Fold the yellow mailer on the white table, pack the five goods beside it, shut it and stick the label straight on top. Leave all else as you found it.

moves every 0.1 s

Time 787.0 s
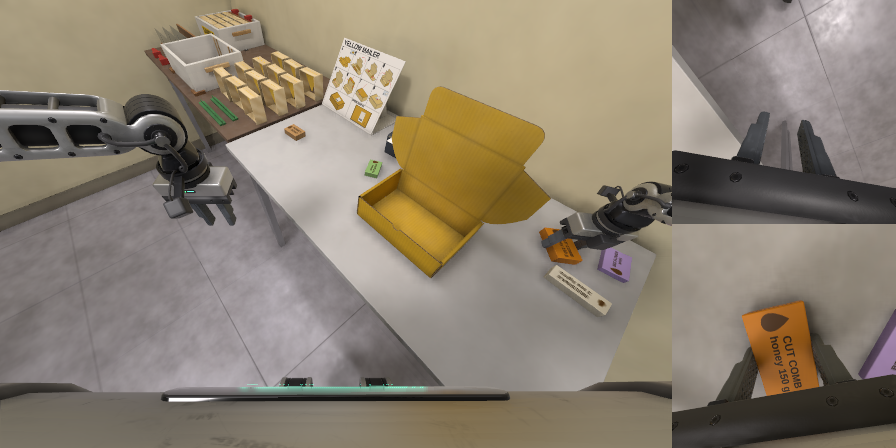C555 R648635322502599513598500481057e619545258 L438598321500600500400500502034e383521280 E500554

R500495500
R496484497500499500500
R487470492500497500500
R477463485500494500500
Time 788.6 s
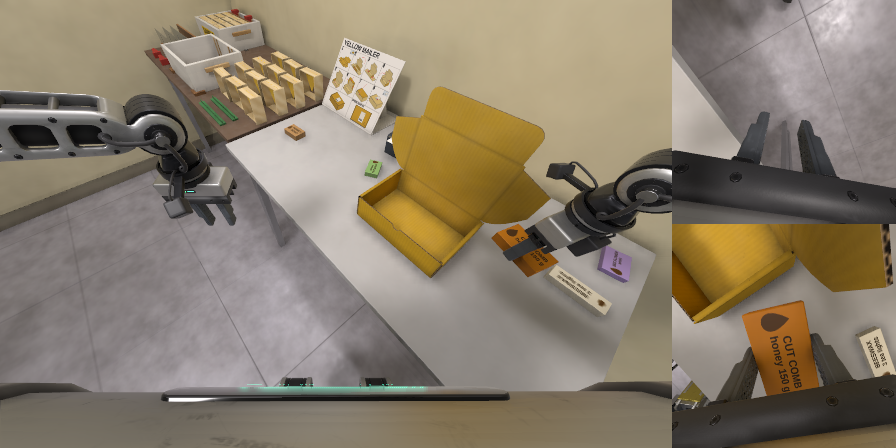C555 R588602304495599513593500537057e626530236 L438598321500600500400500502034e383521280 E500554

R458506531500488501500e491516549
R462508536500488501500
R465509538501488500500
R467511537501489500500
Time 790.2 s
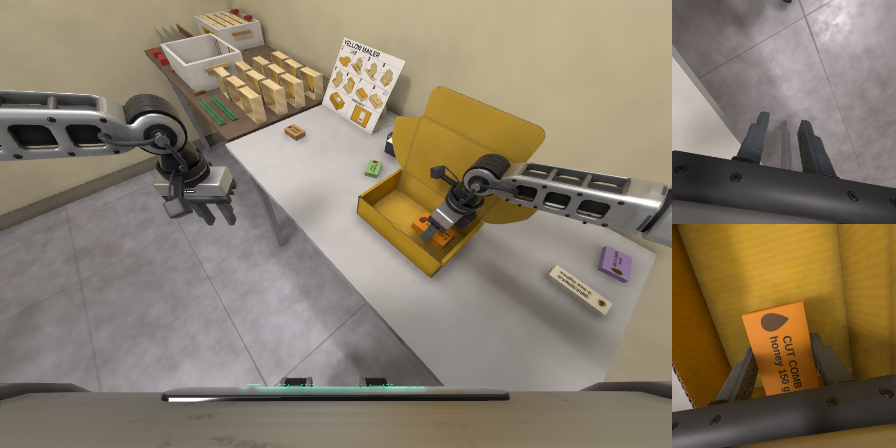C555 R562628331491599510578500563057e610549273 L438598321500600500400500502034e383521280 E500554

R500514500
R500508500
R500503500
R500501500
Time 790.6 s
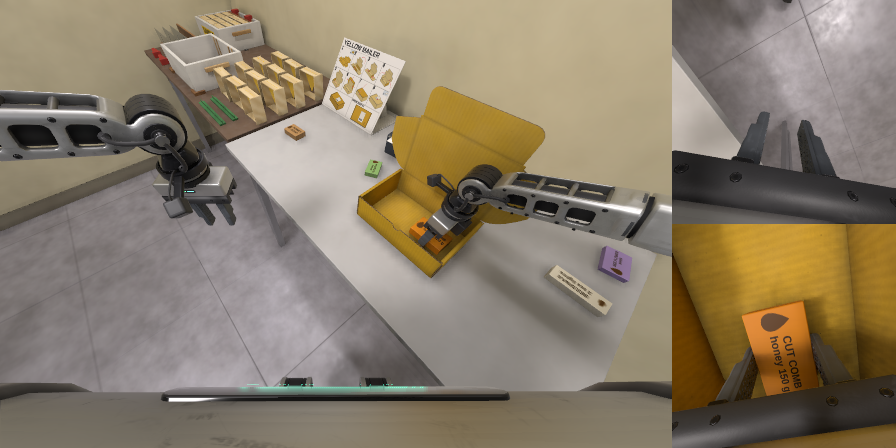C555 R562632331491599511578500563057e609551273 L438598321500600500400500502034e383521280 E500554

hold
hold
hold
R500499500500500500513
hold
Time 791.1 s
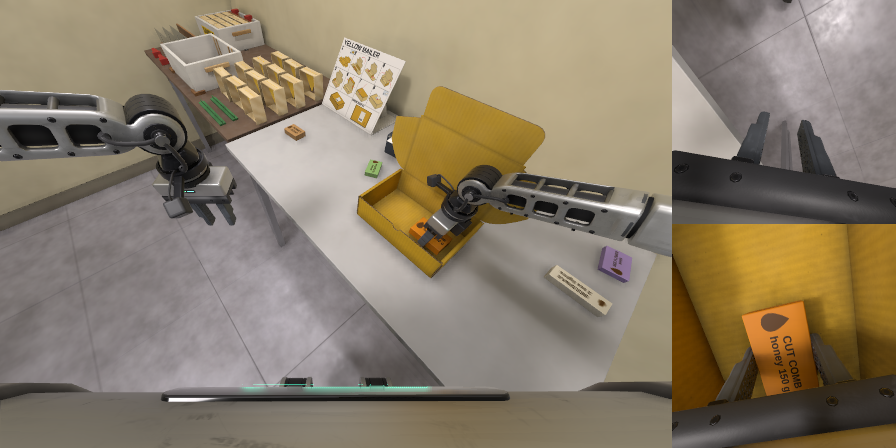C555 R562633331491599511578500563057e609551273 L438598321500600500400500502034e383521280 E500554

hold
hold
R500498500
R500495500
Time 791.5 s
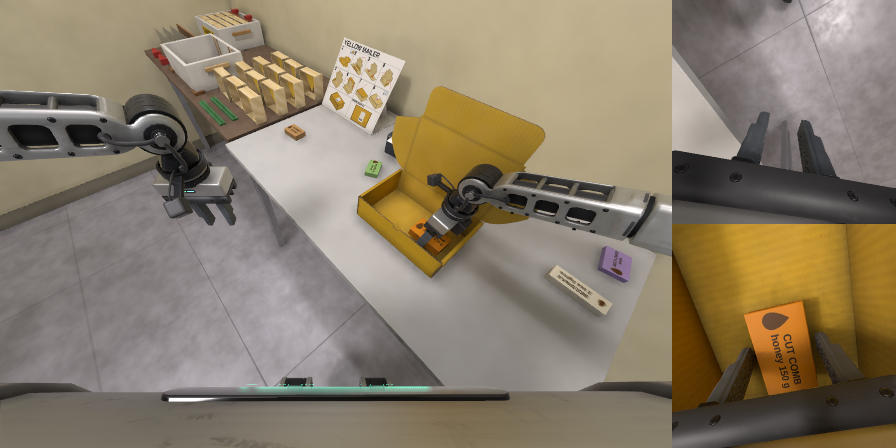C555 R562632331491599511578500563070e609551273 L438598321500600500400500502034e383521280 E500554

R500487500e503491500
R500476500
R503468495
R507464486
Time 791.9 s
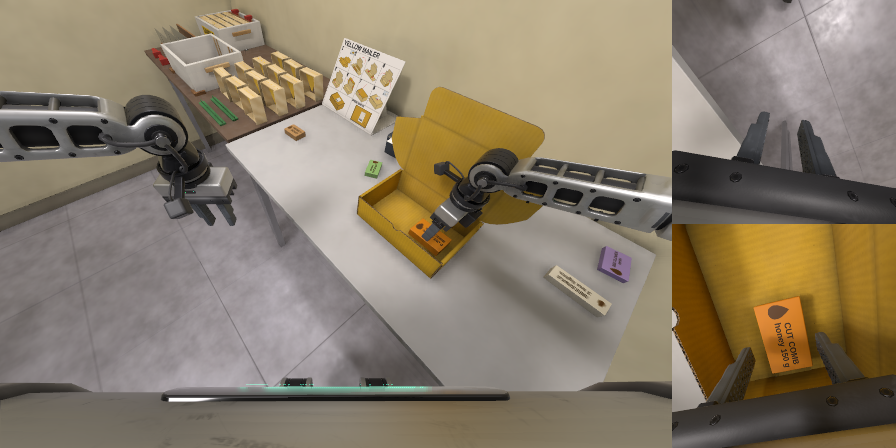C555 R563621329491599511578500562070e612546272 L438599321500600500400500502034e383521280 E500554

R512466476499500499500
R518474466497500498500
R523482461495500497500
R526487460494501495500
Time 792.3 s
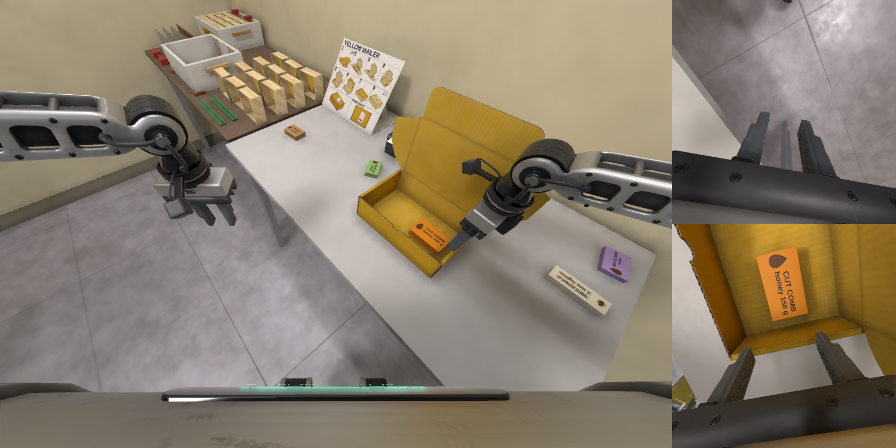C555 R571610314495600506578500562070e620539260 L438599321500600500400500502034e383521280 E500554

R530492461493501494500
R534497463492501495500
R537501465492501495500
R539504468493500494500
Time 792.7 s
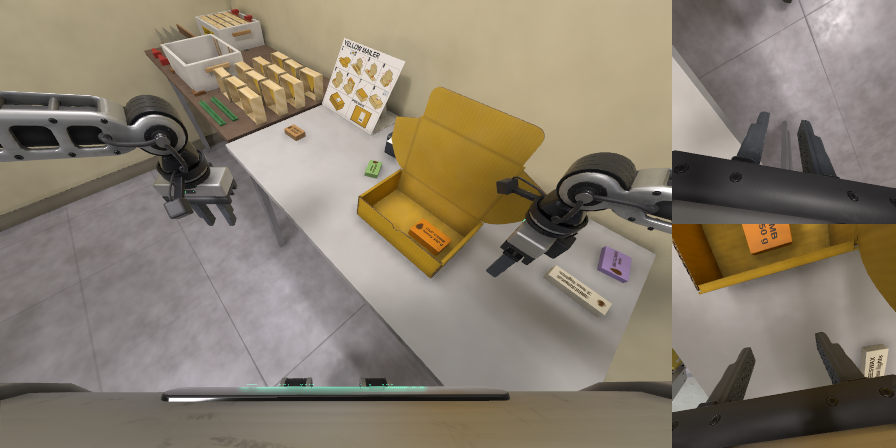C555 R586609298503600495579500561070e624534246 L438599321500600500400500502034e383521280 E500554

R540507470493500494500
R541508472493501495500
R543509474493501495500
R544511478493501494500
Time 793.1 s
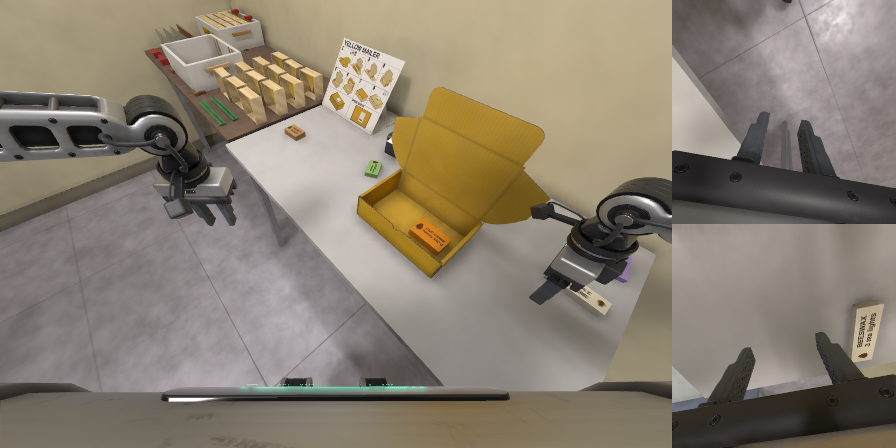C555 R604612285511598485580500560070e626530234 L438599321500600500400500502034e383521280 E500554

R545512485493501494500
R547513492493501495500
R547514502493501495500
R544515513493501494500
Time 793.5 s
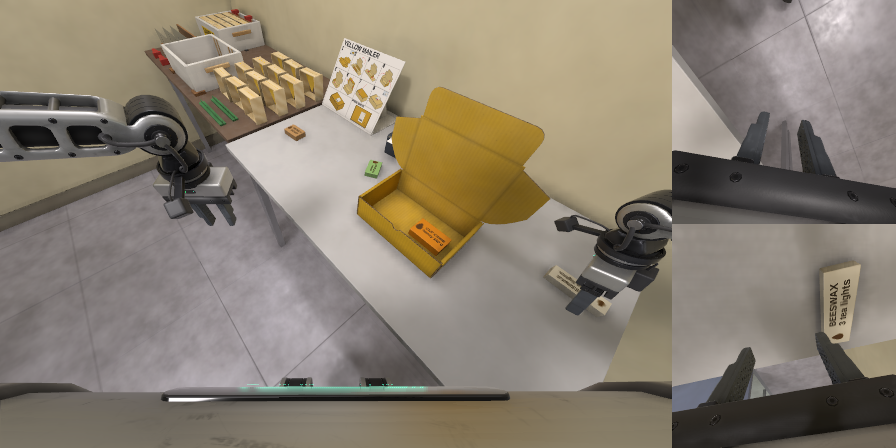C555 R625619283518595474581501559070e626530234 L438599321500600500400500502034e383521280 E500554

R542515521494500494500
R541515524495500495500
R531511520496500496500e494510526
R514505510
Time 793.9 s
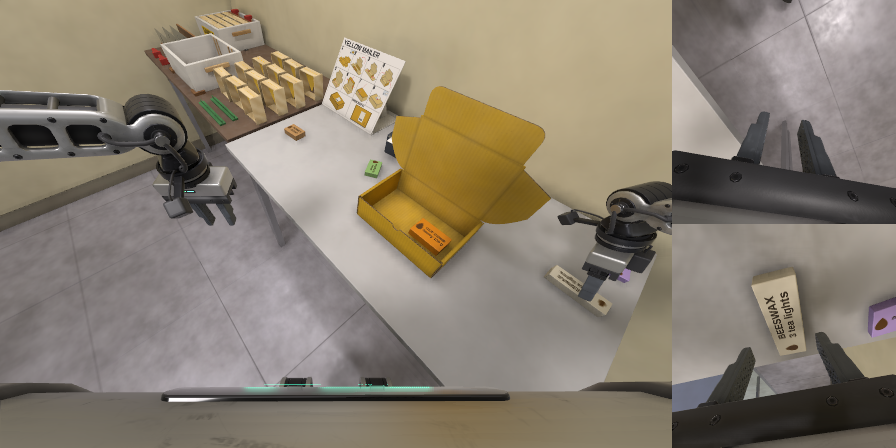C555 R640624290523591467581501558070e624537247 L438598321500600500400500502034e383521280 E500554

hold
hold
hold
R500511501500501500497
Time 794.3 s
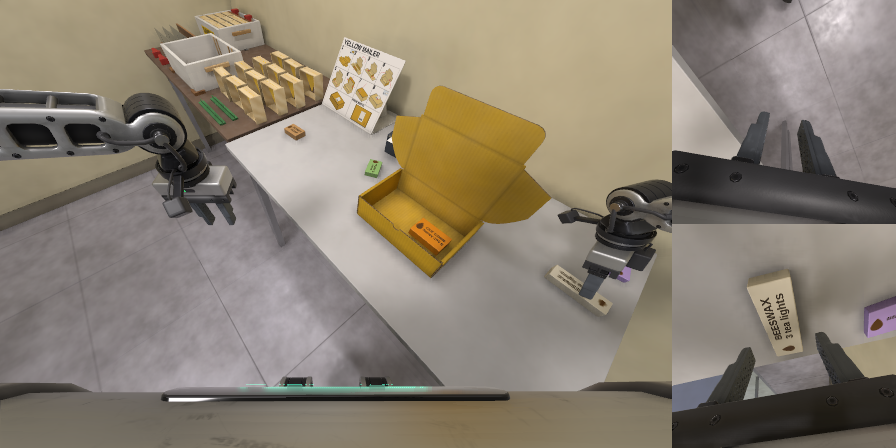C555 R640624291524591467581500559070e624536248 L438598321500600500400500502034e383521280 E500554

R499521501
R499521501
R500517500
R500511500
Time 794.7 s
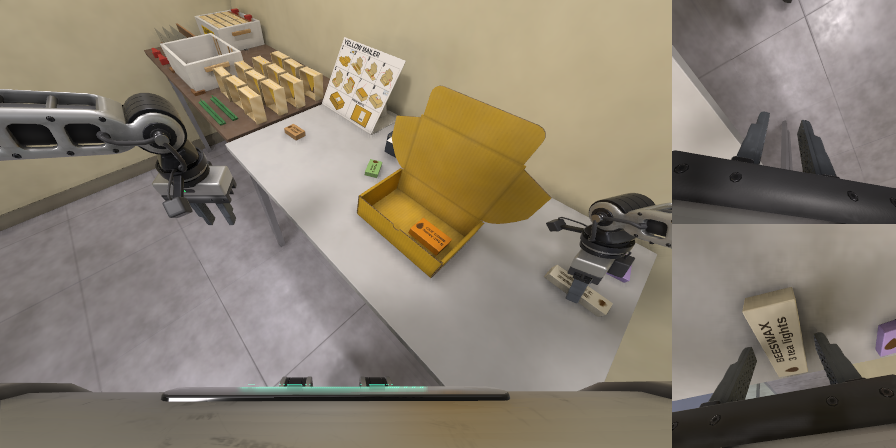C555 R640633291523591466582500558067e622540251 L438598321500600500400500502034e383521280 E500554

R500506500
R500503501
hold
hold
hold
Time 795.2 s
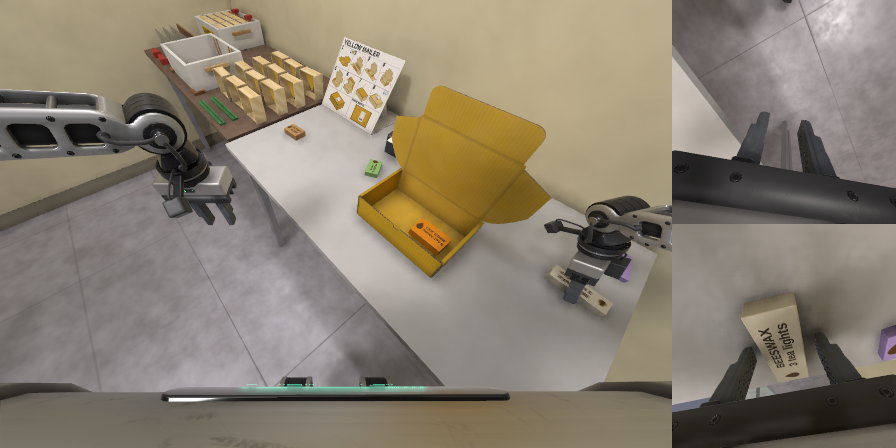C555 R640634292523591467581500558067e622541252 L438598321500600500400500502034e383521280 E500554

R500500500500500500466
hold
hold
hold
hold
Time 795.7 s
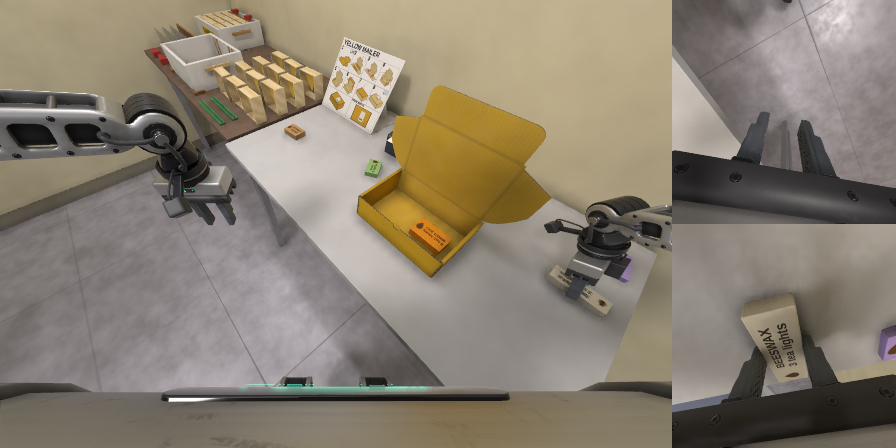C555 R640634292523591467582500558040e622541252 L438598321500600500400500502034e383521280 E500554

hold
R499498500500500500504
R499494500
R496484497500496500500
R489469492500491500500
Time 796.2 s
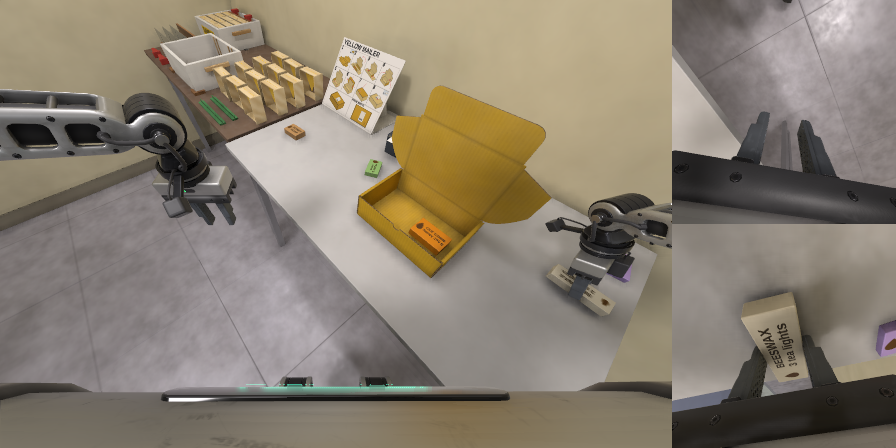C555 R640632291524591467581500559040e623539250 L438598321500600500400500502034e383521280 E500554

R479462486500486500500
R469466482500483500500
R461474487500482500500
R455480498499482500500
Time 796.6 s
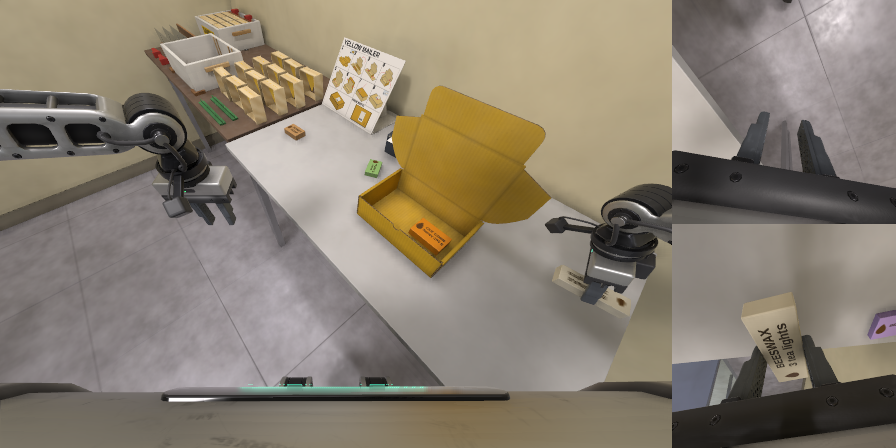C555 R626616286532592475563499578040e626532238 L438598321500600500400500502034e383521280 E500554

R453486509499481500500
R453490517499481500500
R453493522499481500500
R455495526500481500500
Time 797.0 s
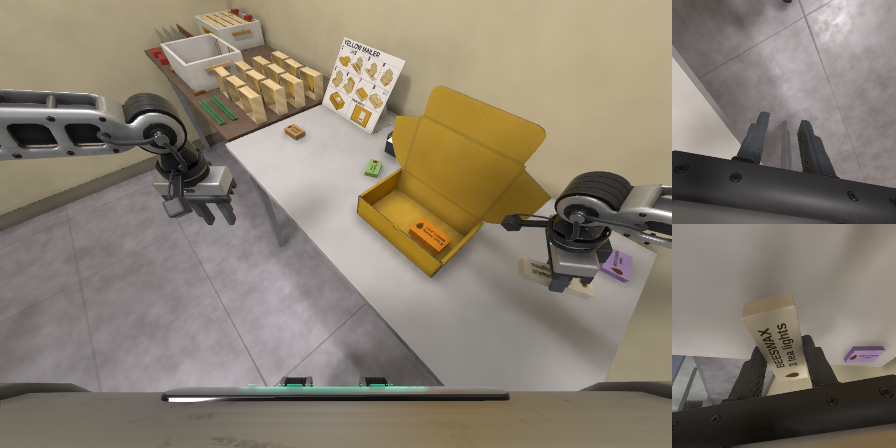C555 R606611292538591485538500593040e624535246 L438598321500600500400500502034e383521280 E500554

R456495528500482501500
R456495529500482501500e484509539
R458496530500481500500e481507540
R460498532500481500500
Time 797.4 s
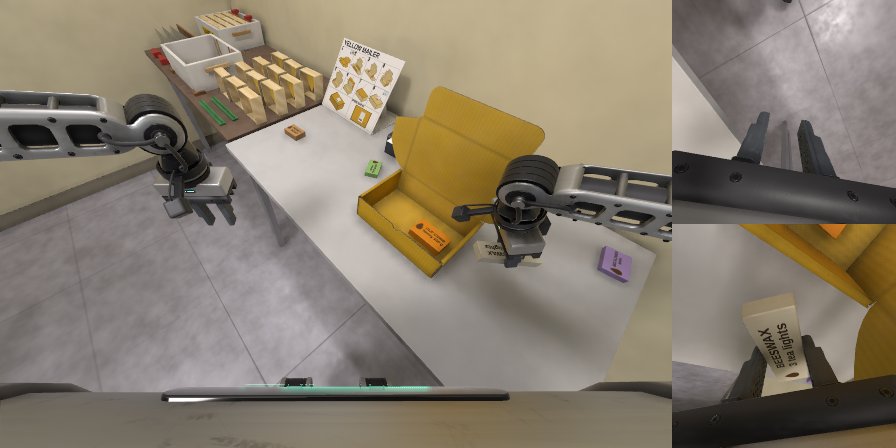C555 R587609306541591496510500600040e618540264 L438598321500600500400500502034e383521280 E500554

R461498534500481500500
R462498536500481500500
R464499537501482500500
R466499539501482501500
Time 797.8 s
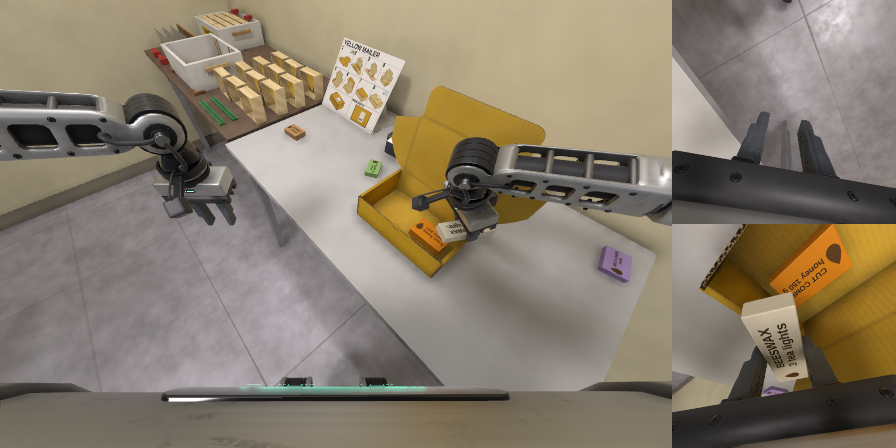C555 R570608322541591508481500598040e607543279 L438598321500600500400500502034e383521280 E500554

R467499540500481501500
R467500540500481500500
R467500541501481500500
R468500541501481500500
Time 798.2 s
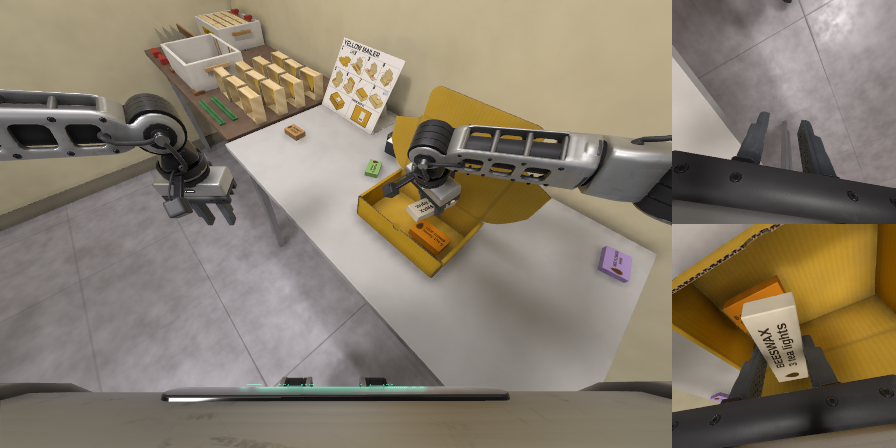C555 R556608340536591519454500589040e594543290 L438598321500600500400500502034e383521280 E500554

R469501540500483500500
R469503539500488501500
R477503530501493501500
R490502514
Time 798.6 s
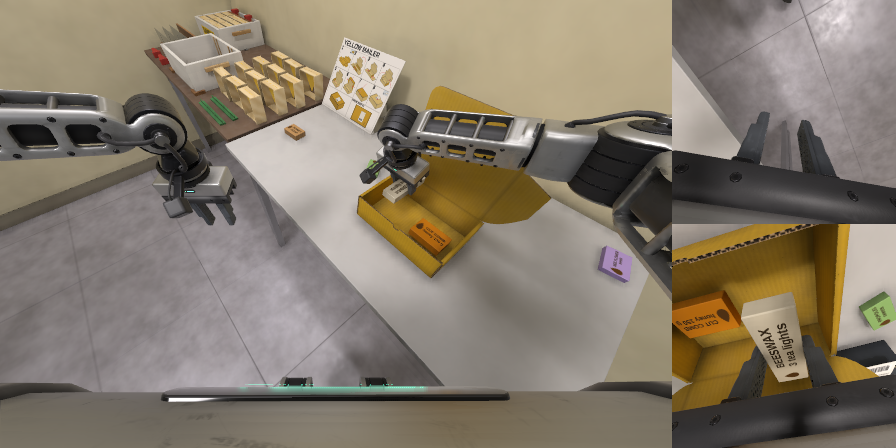C555 R544609355532592524438501579040e581544298 L438598321500600500400500502034e383521280 E500554

hold
R500500499
R500500499500500500500
R500510500
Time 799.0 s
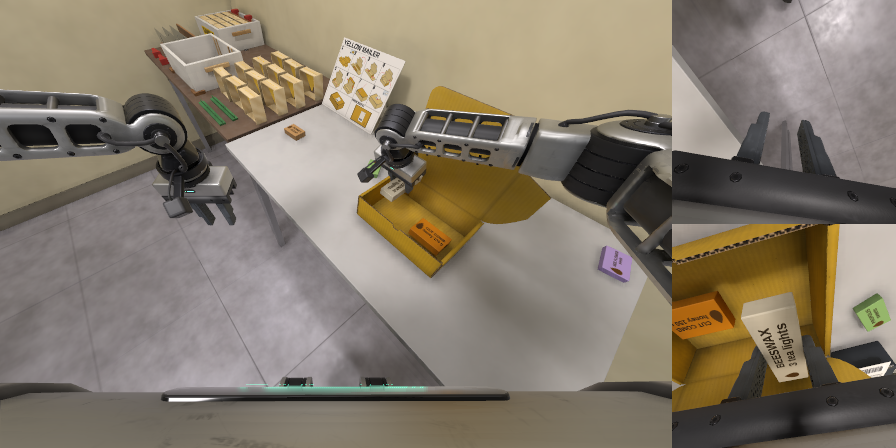C555 R543609357532591526437500578040e580544298 L438598321500600500400500502034e383521280 E500554

R500527500
R499540500
R500543499
R500536499
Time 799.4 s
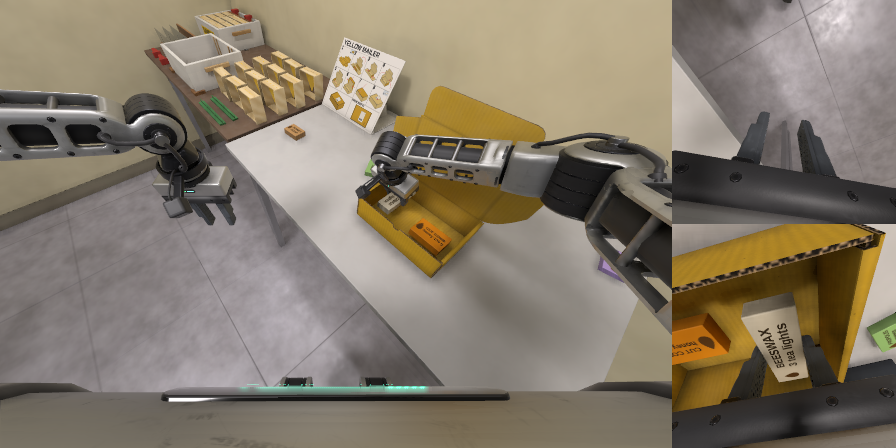C555 R543624357532591525437500578040e577551298 L438598321500600500400500502034e383521280 E500554

R500525499
R500515500
R500508500
R500503500
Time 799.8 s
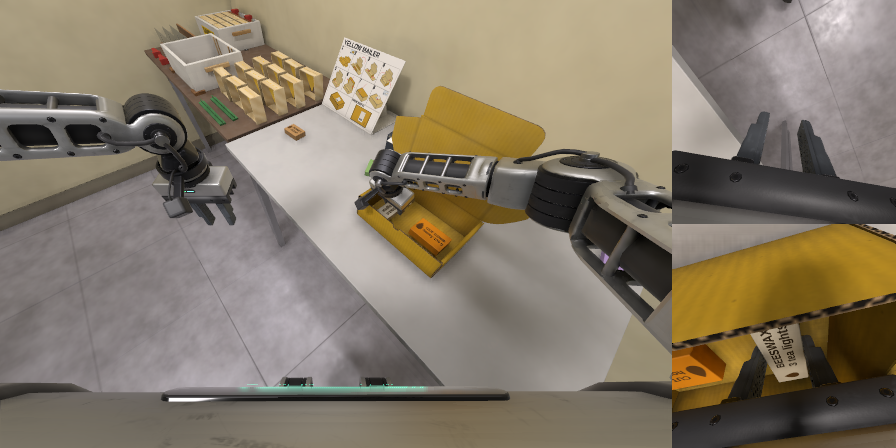C555 R543632357531591526437499578040e574555297 L438598321500600500400500502034e383521280 E500554

hold
hold
R500501499500500499514
hold
hold
